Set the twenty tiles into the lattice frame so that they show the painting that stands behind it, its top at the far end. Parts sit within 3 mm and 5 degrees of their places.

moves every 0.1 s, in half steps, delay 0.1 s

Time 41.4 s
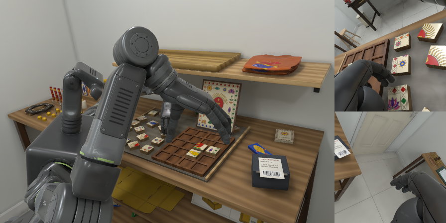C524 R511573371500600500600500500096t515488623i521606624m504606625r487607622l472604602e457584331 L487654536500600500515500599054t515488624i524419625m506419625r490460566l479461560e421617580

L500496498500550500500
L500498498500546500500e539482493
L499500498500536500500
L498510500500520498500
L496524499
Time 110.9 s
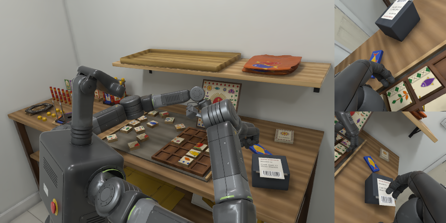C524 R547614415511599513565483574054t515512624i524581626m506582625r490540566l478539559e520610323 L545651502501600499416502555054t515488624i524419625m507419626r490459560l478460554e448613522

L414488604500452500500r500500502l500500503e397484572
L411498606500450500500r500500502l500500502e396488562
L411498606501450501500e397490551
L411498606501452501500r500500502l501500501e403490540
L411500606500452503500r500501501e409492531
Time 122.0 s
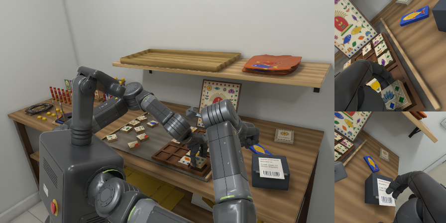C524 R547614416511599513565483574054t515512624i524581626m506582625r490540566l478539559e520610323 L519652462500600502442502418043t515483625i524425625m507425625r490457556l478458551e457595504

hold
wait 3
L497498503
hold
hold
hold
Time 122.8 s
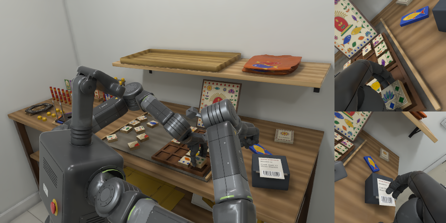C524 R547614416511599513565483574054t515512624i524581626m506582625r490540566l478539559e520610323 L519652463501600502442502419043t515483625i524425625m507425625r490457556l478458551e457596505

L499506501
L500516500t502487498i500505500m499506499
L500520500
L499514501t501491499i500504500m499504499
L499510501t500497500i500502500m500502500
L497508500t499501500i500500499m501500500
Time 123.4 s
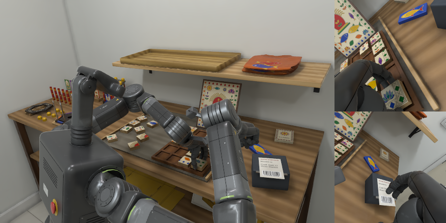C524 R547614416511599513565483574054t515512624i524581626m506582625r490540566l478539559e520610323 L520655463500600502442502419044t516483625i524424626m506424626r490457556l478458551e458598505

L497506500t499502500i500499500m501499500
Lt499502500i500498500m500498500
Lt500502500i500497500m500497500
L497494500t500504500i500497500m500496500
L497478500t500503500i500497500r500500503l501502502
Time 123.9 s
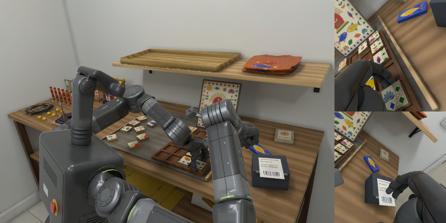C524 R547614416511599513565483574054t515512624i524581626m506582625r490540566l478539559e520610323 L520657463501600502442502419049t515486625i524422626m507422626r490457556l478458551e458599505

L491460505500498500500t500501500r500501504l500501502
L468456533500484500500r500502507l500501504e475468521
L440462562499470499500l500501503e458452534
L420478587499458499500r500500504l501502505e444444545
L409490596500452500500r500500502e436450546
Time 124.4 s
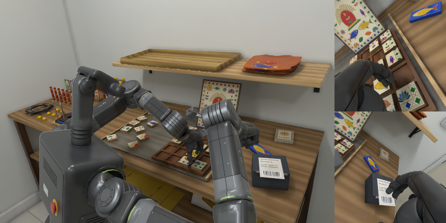C524 R547614415511599513565483574054t515512624i524581626m506582625r490540566l478539559e520610323 L514650469501600502450502413054t515488625i524419626m507419626r490459562l478459555e453593509

L405498601500450500500r500500502l501501503e431458549
L404500602499448501500e422454546
L406496602499448501500r500500502l500500501e421450533
L404496602499448501500l500500501e416448527
L404498602499448501500e414462529
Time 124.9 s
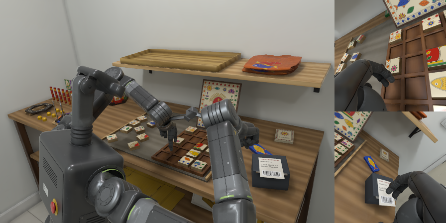C524 R547614416511599513565483574054t515512624i524581626m506582625r490540566l478539559e520610323 L492649494501600501491501400054t515488625i524419626m507419626r490459565l479461559e434580521

L405498601500448500500e414484537
L406500602500448500500e415506544
L407500602499450501500e412514544
L409502596499452501500e413516539
L418508585500456500500
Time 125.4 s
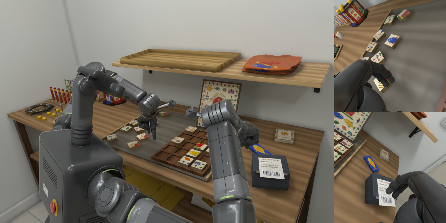C524 R547614416511599513565483574054t515512624i524581626m506582625r490540566l478539559e520610323 L468649519501600500535500406054t515488625i524419626m507419626r490459566l479461559e411577531

L443520559501470501500
L469528532501484501500
L487522512501494501500
hold
hold
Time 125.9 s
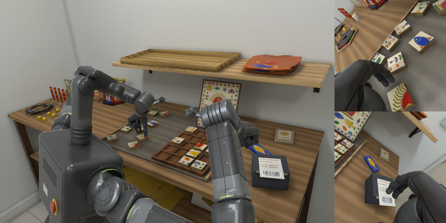C524 R546614416511599513565483574054t515512624i524581626m506582625r490540566l478539559e520610323 L456654532500600500556500417054t515488625i524419626m507419626r490459566l479461560e400582536

hold
hold
L500508500
L499520499500498500500
L499524499
L499522499t500497500i500503500m499504500
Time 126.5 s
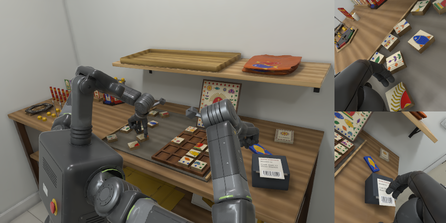C524 R546614416511599513565483574054t515512624i524581626m506582625r490540566l478539559e520610323 L456656532500600500556500417054t515488625i524419626m507419626r490459566l479461560e401583536

L497514500t500495500i500505500m499506500
L497508500i500505500m500506500
Lt500495500i500506500m500506500
Lt500501500i500506500m500501500
L499500501t500497499i500502499m500503498
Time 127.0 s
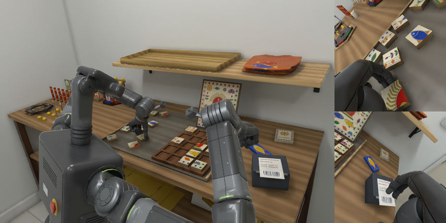C524 R546614416511599513565483574054t515512624i524581626m506582625r490540566l478539559e520610323 L456659532500600500557500418046t515485625i524424626m506424626r490459566l479461560e402584537

L499498501t501491499i499503499m500504498r500500497l500499498
L497482500t501486498i499503499m500506498l501500497
L501462499500504500500i499504499m500505499r500500497l501499497
L517444492501520501500i500506499m500506499r500500497l501499497e496468484
L539442486503542500500r500500497
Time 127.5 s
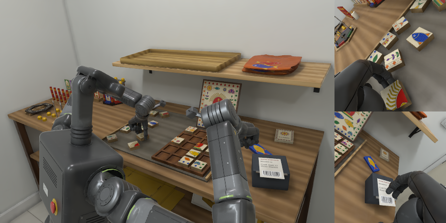C524 R547614416511599513565483574054t515512624i524581626m506582625r490540566l478539559e520610323 L456656532500600500556500417044t515484624i524425625m506425625r490459563l479461557e401583537

L561460481503566500500r500500497l500500498
L577484477504582502500r500500497l500500498
L583498474506588500500e520502498
L587498473504592499500r500499497l500499498e513502499
L584498473504592499500e504508504
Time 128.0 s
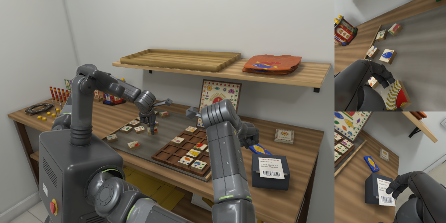C524 R547614416511599513565483574054t515512624i524581626m506582625r490540566l478539559e520610323 L472649528500600503503503400044t515484624i524425625m507425625r490459559l479460553e404579534

L584498473504592496500e500516508
L584500473504592496500r500499498l500499499e495524515
L584498476503592494500e498528516
L586498474503594494500e502534517
L583498474502592493500e510532513
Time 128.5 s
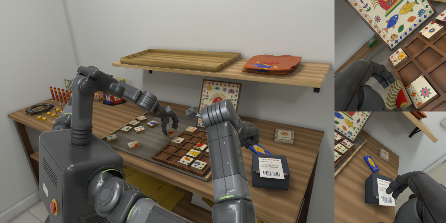C524 R547614416511599513565483574054t515512624i524581626m506582625r490540566l478539559e520610323 L494649521504600505431507428044t515484624i524425625m507425625r490458556l478458551e405583536

L580500477500588494500
L577498480500584494500
L574498480499580493500
L570498481499574493500
L568498482499572493500e559588507
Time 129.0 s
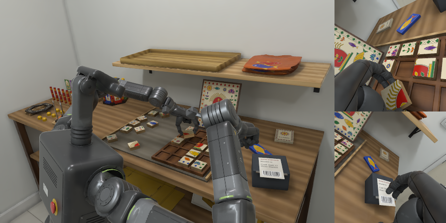C524 R547614416511599513565483574054t515512624i524581626m506582625r490540566l478539559e520610323 L515649515510600501401510495044t515484624i524425625m507425625r490458556l478458551e411591538

L571500482499574496500e579608497
L564504483497572497500
L547510486496556496500
L529512490497536494500
L510508496
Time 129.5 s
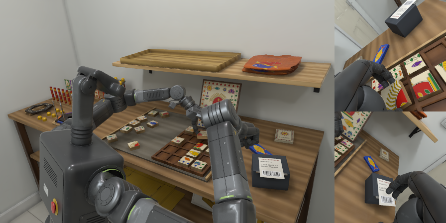C524 R547614416511599513565483574054t515512624i524581626m506582625r490540566l478539559e520610323 L532650510511599492415513551044t515484624i524425625m507425625r490458556l478458551e430612536

hold
L499498501501500499500
hold
hold
L497502500501500499500
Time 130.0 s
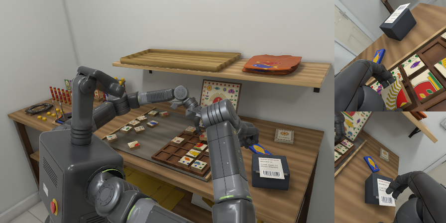C524 R546614416511599513565483574054t515512624i524581626m506582625r490540566l478539559e520610323 L533651509512599492419515557044t515484624i524425625m507425625r490458556l478458551e433614534

L497508500504500496500
L497512500504500496500
L497514500503500497500
L497514500
L497512500
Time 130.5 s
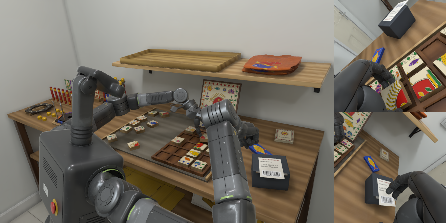C524 R546614416511599513565483574054t515512624i524581626m506582625r490540566l478539559e520610323 L533653509514599494420515558044t515484624i524425625m507425625r490458556l478458551e432615535

L497508500
L497506500t501489499i499505500r499499500
L497504500t501495500i500502500m500503500
Lt500501500i500500499m500499500r500501500
Li500499500r501501500
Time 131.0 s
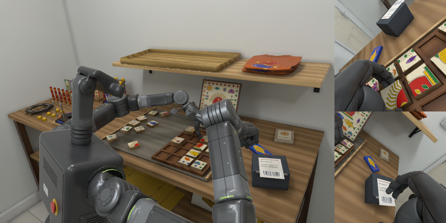C524 R546614416511599513565483574054t515512624i524581626m506582625r490540566l478539559e520610323 L533656509514599494420515558044t516484625i524424626m507425626r490457556l478458551e432617535

Lt500502500i500498500m500498500
L497500500t500502500i500498500m500498500
Lt500504500i500497500m500496500
Lt500504500i500497500
L497498500t500505500
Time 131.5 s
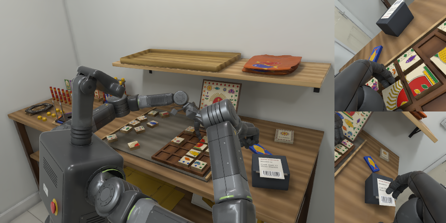C524 R547614416511599513565483574054t515512624i524581626m506582625r490540566l478539559e520610323 L533656509514599494420515558049t515486624i524422625m507421626r491458556l478458551e432617535

L497486500
L497468503t500505500
L481456524500488500500t500501500m500499500r500500502l500501501e479470509
L456460555501472501500t500498500r499500504l500502503e447464525
L435472586501458504500t500497500r499501503l501503504e420466534
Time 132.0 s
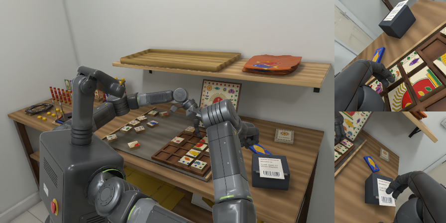C524 R547614416511599513565483574054t515512624i524581626m506582625r490540566l478539559e520610323 L533652511514599495418514556057t515491624i524420625m507419626r491458557l478458551e430614536

L425488601501450504500r499501506l501501505e411474534
L423496605501446504500i499499500r500501505e409476528
L423498605500446506500r500501505l500500503e415478520
L423496605500448506500r500500502e420484515
L422496607498446504500r500500502l500500502e428486511
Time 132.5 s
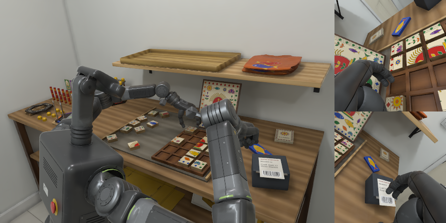C524 R546614416511599513565483574054t515512624i524581626m506582625r490540566l478539559e520610323 L515649535511599501402511517055t515488624i524419625m507419626r490460564l479461557e408607543

L422500607498446504500e432488507
L422498610498446504500
L423496605500448506500
L422498607498446504500
L423498605497446506500e463494499
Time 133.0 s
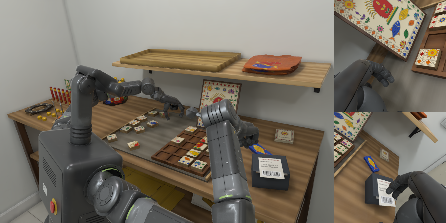C524 R546614416511599513565483574054t515512624i524581626m506582625r490540566l478539559e520610323 L496648563506600504405507471055t515488624i523419625m507419626r490460566l478461559e391605545

L423498608497446506500
L423494608498446504500
L423496608497446503500
L425500601497450503500e490498498
L431506596497452503500e503498500
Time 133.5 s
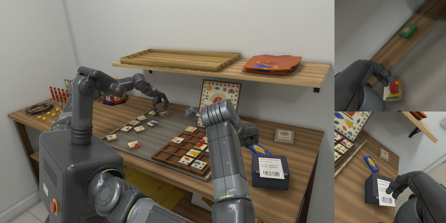C524 R546614416511599513565483574054t515512624i524581626m506582625r490540566l478539559e520610323 L477648590502600502428503431055t515488624i523419625m507419626r490460566l478461559e384605545

L450514569499464501500e507502502
L470528542499478501500
L488522517
L497510503
hold
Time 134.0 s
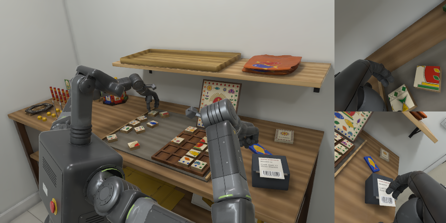C524 R546614416511599513565483574054t515512624i524581626m506582625r490540566l478539559e520610323 L465653605500600500449500414055t515488624i523419625m507419626r490460566l478461559e384606545

hold
hold
L499498499
hold
hold
L499498496
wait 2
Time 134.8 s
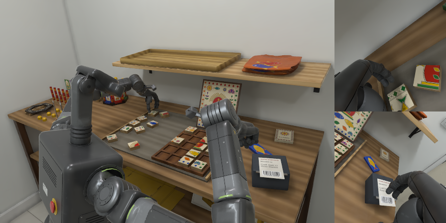C524 R546614416511599513565483574054t515512624i524581626m506582625r490540566l478539559e520610323 L465653605500600500449500414055t515488624i523419625m507419626r490460566l478461559e384606545

hold
L499508499
L497520497
L497526497
L497522497500498500500t500497500i500503500m500503500
L497514497t500495500i500505500m500506500
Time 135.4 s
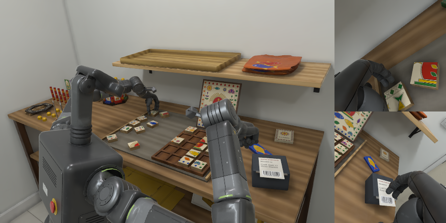C524 R546614416511599513565483574054t515512624i524581626m506582625r490540566l478539559e520610323 L465657605500600500449500414055t515488624i523419625m507419626r490460566l478461559e383607545

L499508499t500495500
Lt500495500i500505500m500506500
Lt500501500i500505500m500501500
Lt499500500i501500500m500501499
L499496499t500495499i500501500m499503499r500500499
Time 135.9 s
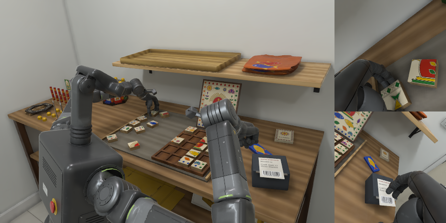C524 R546614416511599513565483574054t515512624i524581626m506582625r490540566l478539559e520610323 L465659605500600500450500414046t515485625i523424625m507424626r490460566l478461559e383608545

L499480499t501489499i500502500m499505499r500500497l501500498
L502460493500502500500t501487498i499505499m500506498
L512444472500510500500r500500497l501500497
L526442443499520501500t501488498i499507499m500507498r500500497e499476496
L541460412499532501500l501500498e500480497
